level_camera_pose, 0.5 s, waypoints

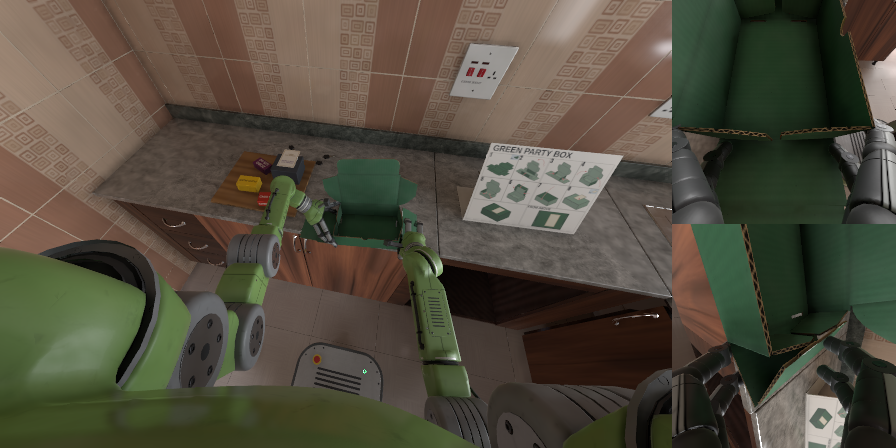R 256 687 408, 17 67 73, 14 -75 65, 92, tips 18 -57 146, 18 51 147, -18 47 147, -18 -46 147. L 4 730 478, 71 69 -13, -19 2 -98, 126, tips 20 88 140, 18 -106 126, -18 -69 146, -18 62 147. Base. Head 12 56. Camera 1638, 0 83 56, 100 0 0
R564672352517567573514425565092t500500500i500500500m500500500r500500500 L501683370571569487481502402126t500500500i500500500m500500500r500500500 B500500500 E500500

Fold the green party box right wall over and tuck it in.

R574675349525571565532430564083t501506501i499497500 L502685368570569484478500403126t500499501i500500499m500505502r500499501 E499500
